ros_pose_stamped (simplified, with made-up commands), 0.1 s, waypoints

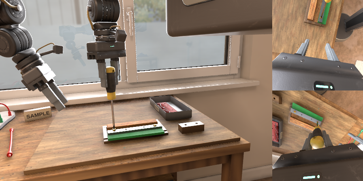R 502 79 940, 0 0 -100, -27 96 0, 33. L 553 216 890, -17 -45 -88, -94 35 0, 56. Camera -41 326 1048, 82 -52 -23, -54 -84 -5
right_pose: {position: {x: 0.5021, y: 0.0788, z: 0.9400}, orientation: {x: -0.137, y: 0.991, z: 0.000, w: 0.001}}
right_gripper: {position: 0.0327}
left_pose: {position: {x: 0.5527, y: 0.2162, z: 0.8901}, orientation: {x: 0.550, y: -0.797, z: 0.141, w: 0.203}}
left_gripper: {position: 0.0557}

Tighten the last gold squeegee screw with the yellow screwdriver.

right_pose: {position: {x: 0.5022, y: 0.0770, z: 0.9378}, orientation: {x: 0.213, y: 0.977, z: 0.000, w: 0.001}}
right_gripper: {position: 0.0011}
left_pose: {position: {x: 0.5531, y: 0.2160, z: 0.8897}, orientation: {x: 0.550, y: -0.797, z: 0.141, w: 0.203}}
